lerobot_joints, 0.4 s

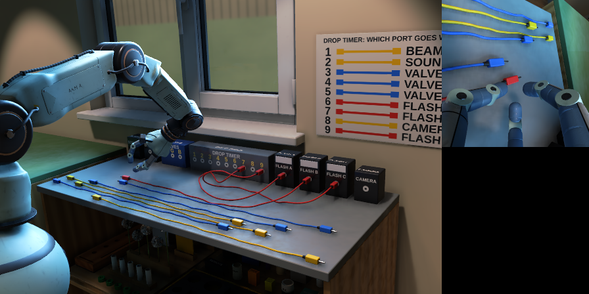R joints -7 61 59 -134 -78 108, 525 253 54, -37 67 -64, 61 70 38, 24, tips 0 -20 146, 17 10 146, -17 10 147. Torso joints 236. Base. Camera -403 -844 484, 76 60 -27, 61 -79 -6
{"j1.pos": -7.3, "j2.pos": 61.1, "j3.pos": 59.1, "j4.pos": -134.4, "j5.pos": -78.1, "j6.pos": 107.6, "grip.pos": 17, "thumb_x.pos": 0.0, "thumb_y.pos": -20.2, "thumb_z.pos": 146.3, "index_x.pos": 17.2, "index_y.pos": 10.0, "index_z.pos": 146.3, "middle_x.pos": -17.5, "middle_y.pos": 10.0, "middle_z.pos": 146.6, "t1.pos": 235.5, "forward.pos": 0.0, "left.pos": 0.0, "turn_left.pos": 0.0}

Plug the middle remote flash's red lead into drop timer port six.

{"j1.pos": -8.9, "j2.pos": 61.5, "j3.pos": 60.9, "j4.pos": -133.6, "j5.pos": -75.9, "j6.pos": 106.8, "grip.pos": 17, "thumb_x.pos": 0.0, "thumb_y.pos": -19.5, "thumb_z.pos": 146.3, "index_x.pos": 17.1, "index_y.pos": 10.1, "index_z.pos": 146.1, "middle_x.pos": -17.2, "middle_y.pos": 10.1, "middle_z.pos": 145.9, "t1.pos": 235.5, "forward.pos": 0.0, "left.pos": 0.0, "turn_left.pos": 0.0}
